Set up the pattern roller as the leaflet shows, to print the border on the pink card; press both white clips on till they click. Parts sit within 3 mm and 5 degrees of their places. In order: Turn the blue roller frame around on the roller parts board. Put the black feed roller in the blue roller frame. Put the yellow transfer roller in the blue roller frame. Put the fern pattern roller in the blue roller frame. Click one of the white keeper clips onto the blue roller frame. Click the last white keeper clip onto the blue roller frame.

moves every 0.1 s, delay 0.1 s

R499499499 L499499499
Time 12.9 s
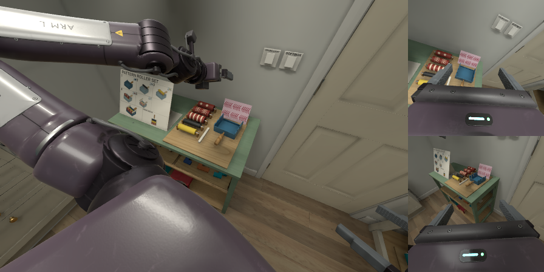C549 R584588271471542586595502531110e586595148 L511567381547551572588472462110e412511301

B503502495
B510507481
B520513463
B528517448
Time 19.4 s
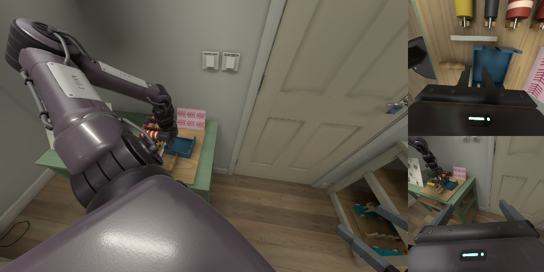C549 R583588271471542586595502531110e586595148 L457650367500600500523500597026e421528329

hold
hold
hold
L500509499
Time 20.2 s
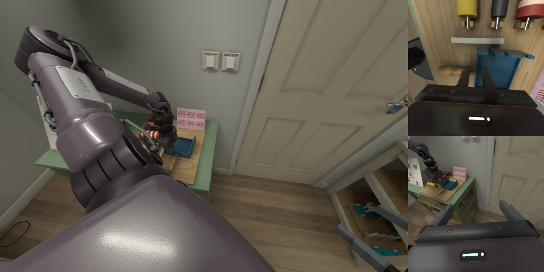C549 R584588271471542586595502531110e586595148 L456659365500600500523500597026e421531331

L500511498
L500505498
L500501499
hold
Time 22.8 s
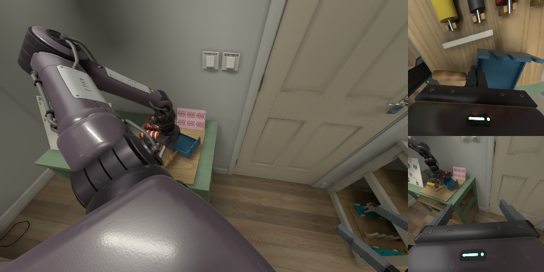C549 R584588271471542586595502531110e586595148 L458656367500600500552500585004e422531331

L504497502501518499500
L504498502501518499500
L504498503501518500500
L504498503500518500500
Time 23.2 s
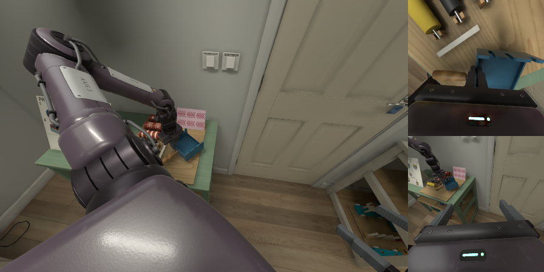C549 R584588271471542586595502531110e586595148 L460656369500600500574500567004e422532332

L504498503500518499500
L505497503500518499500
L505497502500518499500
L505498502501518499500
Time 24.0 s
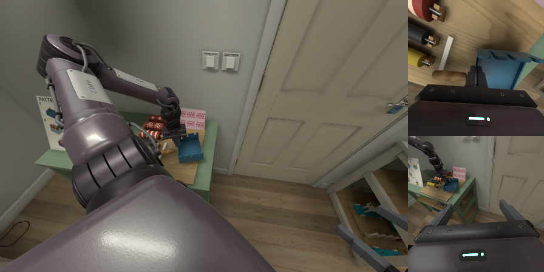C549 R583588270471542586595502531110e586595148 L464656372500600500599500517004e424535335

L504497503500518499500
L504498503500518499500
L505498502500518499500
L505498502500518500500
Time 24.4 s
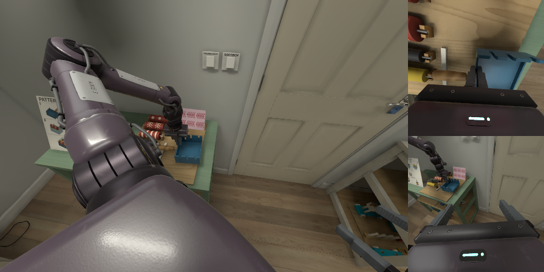C549 R583588270471542586595502531110e586595148 L466656374500600500599500489004e425537336

L505497502500518500500
L504497503500518499500
L503498502500518499500
L504498502500518499500
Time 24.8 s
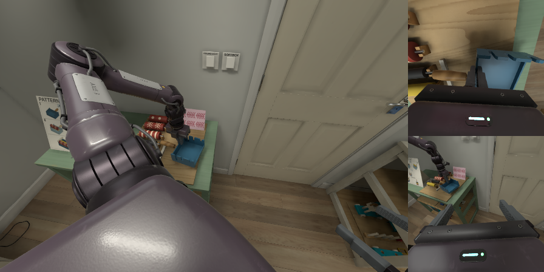C549 R583588270471542586595502531110e586595148 L468656376500600500592500461004e425539336

L504497502499518500500
L505497503499518500500
L505498503500518500500
L504498502500518500500
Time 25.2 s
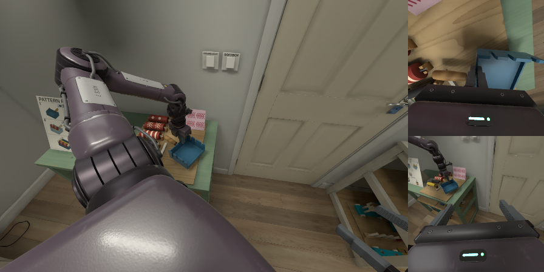C549 R583588270471542586595502531110e586595148 L470656378500600499578499437004e426542337

L504497502500518499500
L504498501500518499500
L504498501500518500500
L504498502500518500500
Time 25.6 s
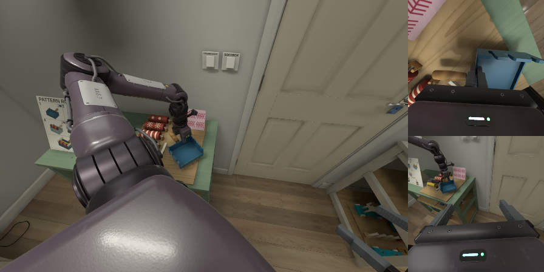C549 R583588270471542586595502531110e586595148 L472657379500600500557500418004e426545338

L503498503499518500500
L503498502499518500500
L504498502500518500500
L504498502500518500500
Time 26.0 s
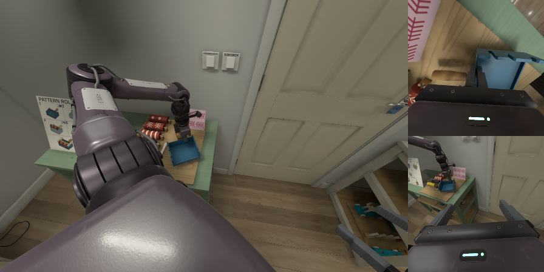C549 R583588270471542586595502531110e586595148 L474657381500600499532499405004e425551338

L504498501500518500500
L504498501500518500500
L503498502500516500500
L502498500500510500500
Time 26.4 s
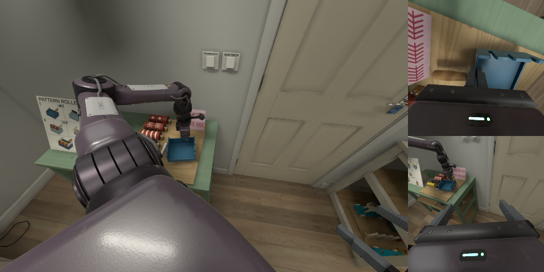C549 R583588270471542586595502531110e586595148 L476657383500600500504500400004e425558338

hold
hold
L498497498
L499497498499502500500
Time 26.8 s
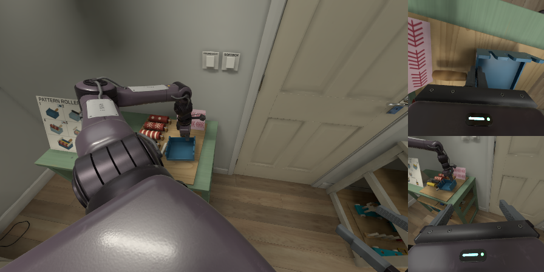C549 R583588270471542586595502531110e586595148 L477657383500600500499500400004e425560338

L500497499499508500500
L502499501500512501500
L502505500500510501500
L501510499500505500500
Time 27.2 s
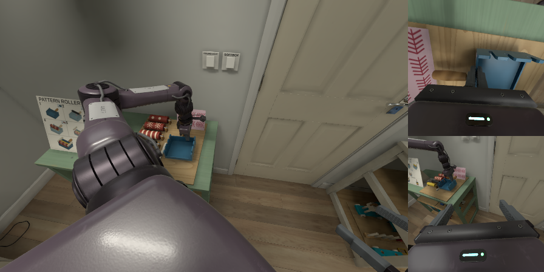C549 R583588270471542586595502531110e586595148 L477658384500600500486500401004e426563338

L499511498
L499510498500501500514
L499505498
hold
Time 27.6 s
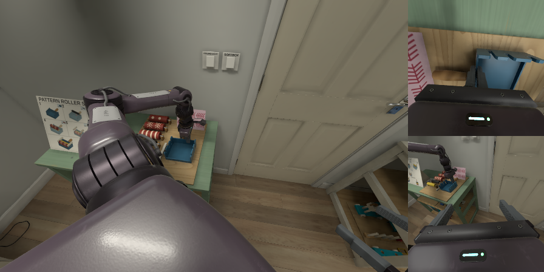C549 R583588270471542586595502531110e586595148 L477663384500600500483500402004e427568337

hold
hold
hold
hold
hold
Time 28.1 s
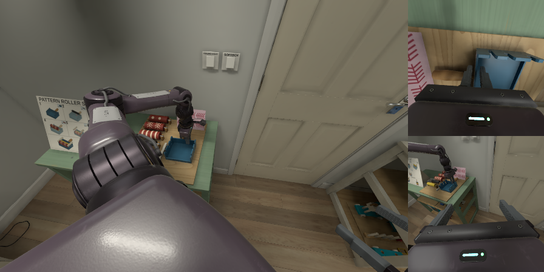C549 R583588271471542586595502531110e586595148 L477663384500600499483499402018e427568338

L499488498
L498478499501499500518
L491473499503499500500
L483474497504500499500e499427501
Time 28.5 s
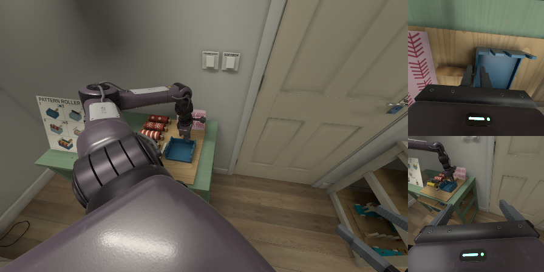C549 R583588270471542586595502531110e586595148 L477657384500600501484501401018e426564338

L475479495506501499500e506417496
L467485494507500499500e508428489
L460490493508500498500
L455494493509500497500
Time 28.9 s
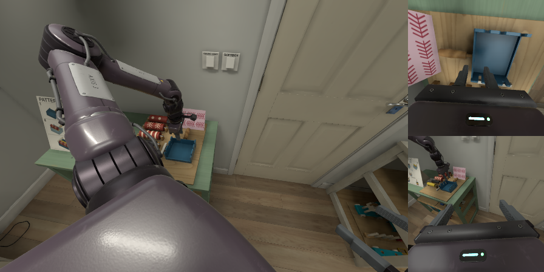C549 R583588271471542586595502531110e586595148 L464650383501600510483510402036e427531336

L452498493510500497500
L451499493510500498500
L451499493510500498500
L451499493510500498500
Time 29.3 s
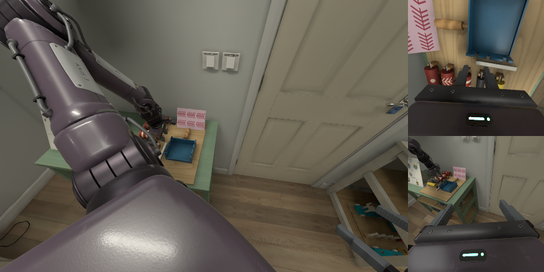C549 R584588271471542586595502531110e586595148 L444649380504597525484525405036e426517328

L452499493510500498500
L453499494510500499500
L458498494509500499500
L468498495507500499500
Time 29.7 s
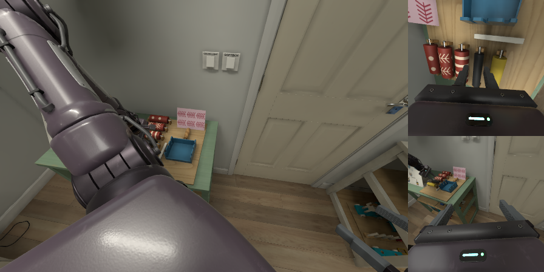C549 R584588271471542586595502531110e586595148 L423648378506592538484539409036e424514323

L480499496504500499500
hold
hold
hold
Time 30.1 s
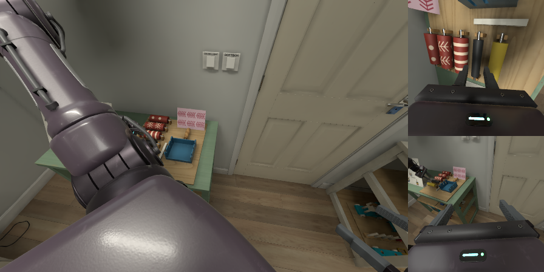C549 R584588271471542586595502531110e587595148 L416648377508590543485544411036e423515323

hold
L501512504
L502525509
L503529512
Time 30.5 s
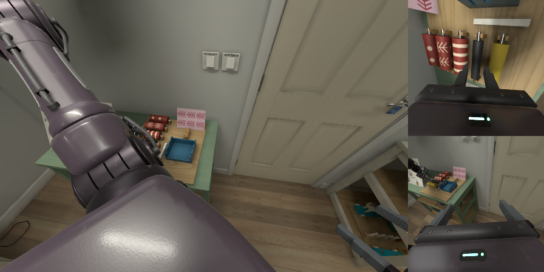C549 R584588271471542586595502531110e586595149 L416652378508590543485543411036e422517324

L502525511
L502518508
L502511504
L501504501
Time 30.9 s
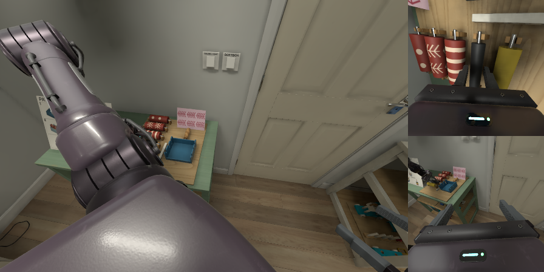C549 R584588271471542586595502531110e586595148 L417662382508590543485543411036e421528329

hold
hold
L500499499500500500487
hold
hold
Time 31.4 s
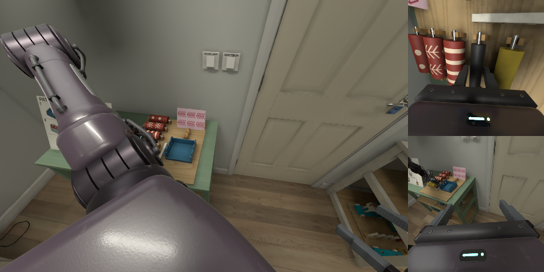C549 R584588271471542586595502531110e586595148 L418663383507590543485543411036e421529329

hold
hold
hold
L500488499
L501477499501500500490e499482490
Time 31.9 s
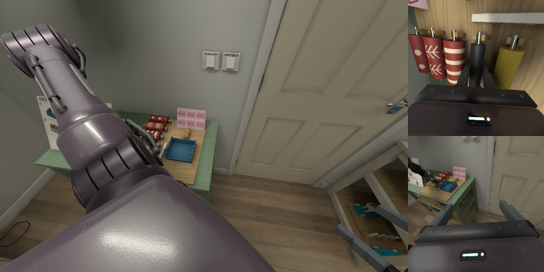C549 R584588271471542586595502531110e586595148 L418663383508590543485543411029e421529329

L508472498
L518473497
L531478496501500500500
L542486496502500500500
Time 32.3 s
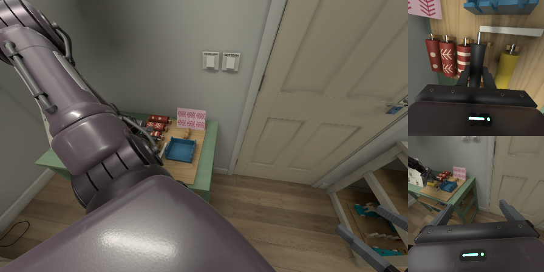C549 R584588271471542586595502531110e586595148 L423652383507590544485544412029e421520325

L548493495502500499500
L549497495502500499500
L549498495502500499500
L549498494502500499500
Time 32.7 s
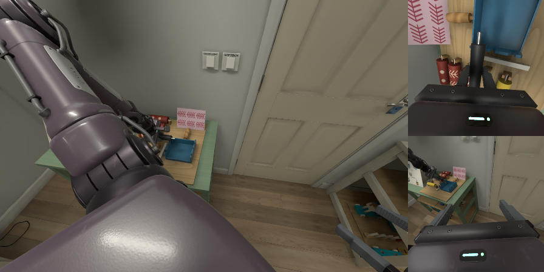C549 R584588271471542586595502531110e586595148 L444649381508588546485547413029e422517324

L548498494502500500500
L546498495502500500500
L538498496
L527499497501500500500
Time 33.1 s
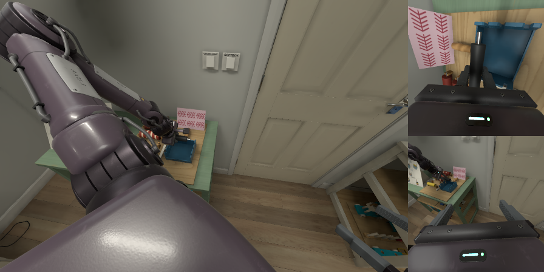C549 R584588271471542586595502531110e586595148 L465649379508587549485549414029e422523327

L513499498
L504499498
hold
hold
L499509499
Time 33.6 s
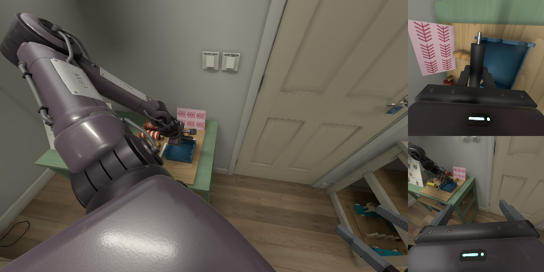C549 R583588271471542586595502531110e586595148 L470649379508587549485550415029e421526329

L499518500
L499519500500501499500
L500515499
L500515499501500500500
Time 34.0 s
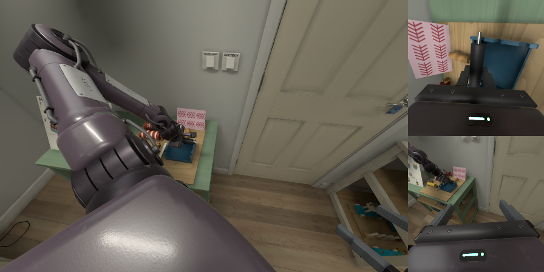C549 R584588271471542586595502531110e586595148 L470655379509587549485550414029e422531331

L500518498
L499517498
L499514499500500500510
L500507499500500500505
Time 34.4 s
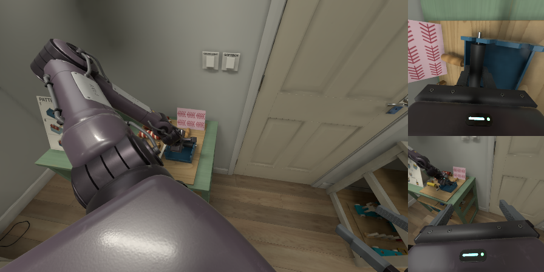C549 R584588271471542586595502531110e586595148 L470663379509586550485550415029e422538334

hold
hold
hold
hold
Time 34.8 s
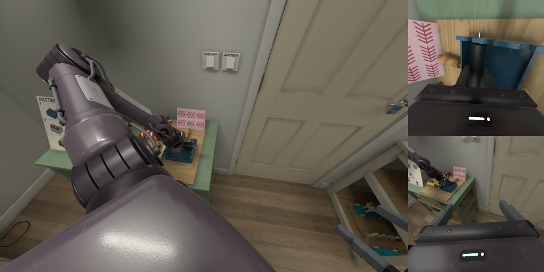C549 R584588271471542586595502531110e586595148 L470665379509587549485550415038e422540335

hold
hold
hold
hold
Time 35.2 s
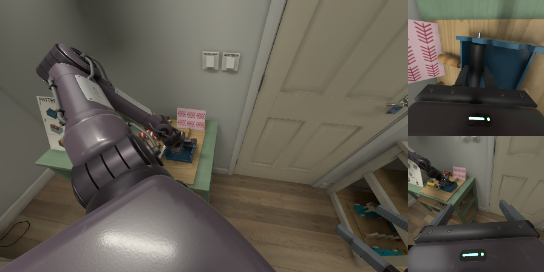C549 R584588271471542586595502531110e586595148 L470665379509586549485550415034e422540335

hold
hold
hold
hold
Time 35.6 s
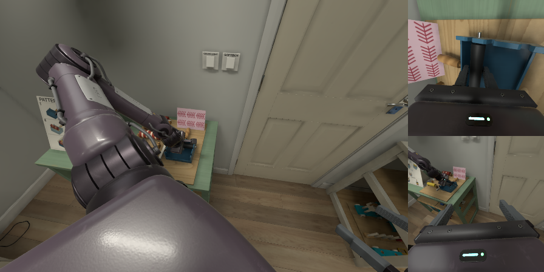C549 R584588271471542586595502531110e586595148 L470665379509586550485550415034e422540335

hold
hold
hold
L498490493
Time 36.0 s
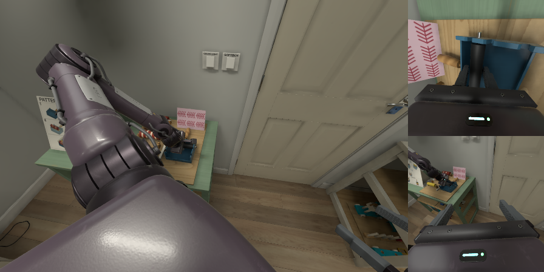C549 R584588271471542586595502531110e586595148 L470665379509586549485550415034e422540335

L497481488
L495476485e497477490
L492476482500500500516
L483478478
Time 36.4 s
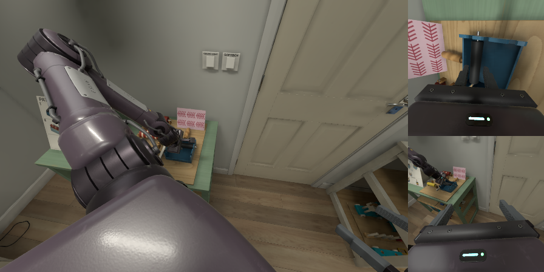C549 R583588271471542586595502531110e586595148 L468657374509586550485550415034e422533332

L473481474
L463486475
L457492478
L453497483
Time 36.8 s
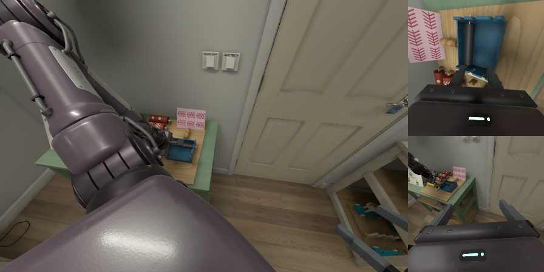C549 R583588271471542586595502531110e586595148 L455650364509586550485550415050e423518326

L451499488
L450500493e500497497
L450501498500499500500e497502498
L451505502
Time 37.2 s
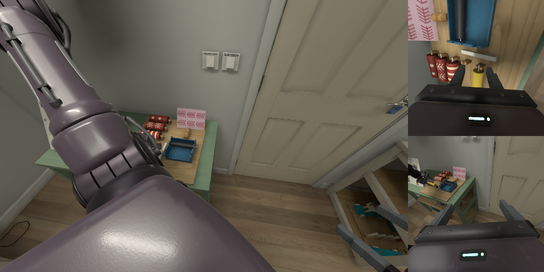C549 R584588271471542586595502531110e586595148 L434649360509586549485550415050e425513324

L454508505
L463508506
L474506505
L487503503
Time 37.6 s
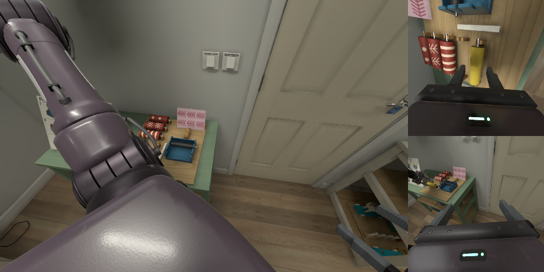C549 R584588271471542586595502531110e587595148 L416652362509587549486550415050e423518325

L496500500
hold
hold
L500509504
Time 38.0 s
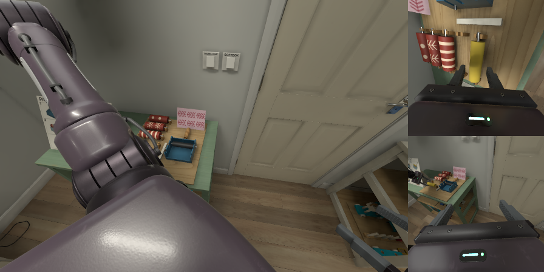C549 R584588271471542586595502531110e586595148 L414653363508587549486550415050e423519326

L501519510
L502521512
L502518510
L502513507
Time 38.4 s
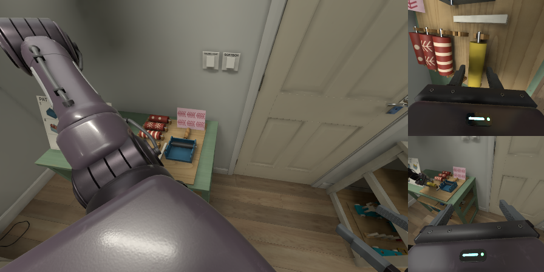C549 R584588271471542586595502531110e587595148 L415660367508587549486550415050e422525328

L501509504
L500504501
hold
L500499499
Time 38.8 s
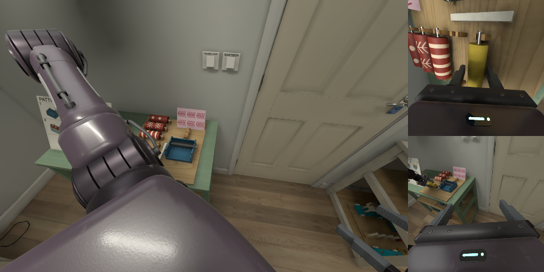C549 R584588271471542586595502531110e587595148 L415664369508587549486550415050e421530330

L500499499500500500481
hold
hold
hold
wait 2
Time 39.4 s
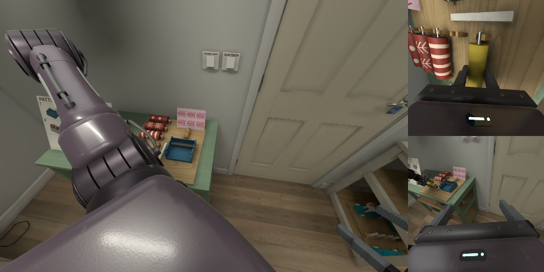C549 R584588271471542586595502531110e587595148 L415664369508587549486550415037e421530330

L500499499500500500491
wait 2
L500488499
L501476499
L506469499
L514469499
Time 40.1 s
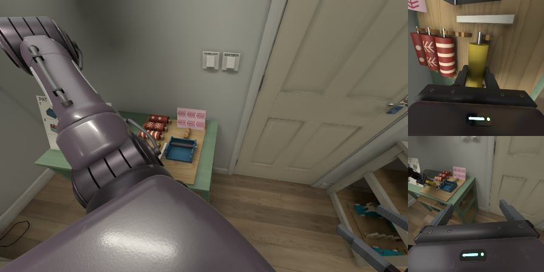C549 R584588271471542586595502531110e587595148 L416658369508587549485550415037e422525328

L528472500e506473486
L541478501501500500500
L548486502
L551494502
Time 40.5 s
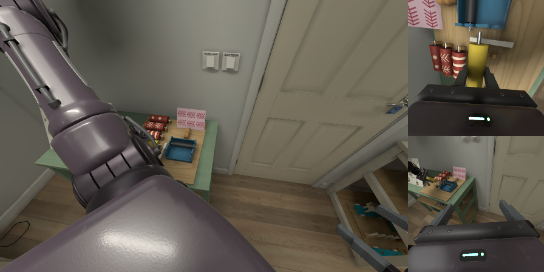C549 R584588271471542586595502531110e587595149 L430647370508586550486551415037e425513323

L552499503
L552500502501501499500
L550503501
L548506501
